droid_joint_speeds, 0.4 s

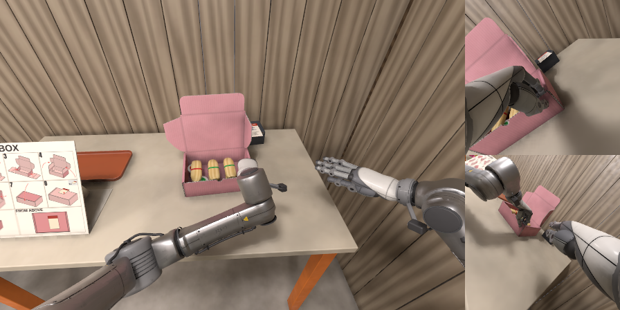R joints -3 47 9 133 70 -60 -12, 522 -334 921, 32 27 -91, 70 58 42, 36, tips 30 105 101, 29 152 109, 5 162 115, -19 157 105. L joints 42 6 -58 91 -13 -86 71, 662 -81 845, 31 1 -95, -95 -3 -31, 0, tips 18 -48 133, 25 -62 135, 6 -62 135, -12 -62 131. Torso joints 691. Base. Head -2 39. Camera 140 -5 1400, 77 -2 -64, -3 -100 0

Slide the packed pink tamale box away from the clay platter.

[0.00, 0.00, 0.00, 0.00, -0.01, 0.00, 0.00, 0.65, 0.000, 0.000, 0.000, 0.000, 0.000, 0.000, 0.000, 0.000, 0.000, 0.000, 0.000, 0.000, 0.02, -0.22, -0.08, -0.12, -0.10, -0.08, 0.06, 1.00, 0.000, 0.000, 0.000, 0.000, 0.000, 0.000, 0.000, 0.000, 0.000, 0.000, 0.000, 0.000, 0.000, 0.000, 0.000, 0.000, 0.00, 0.00]
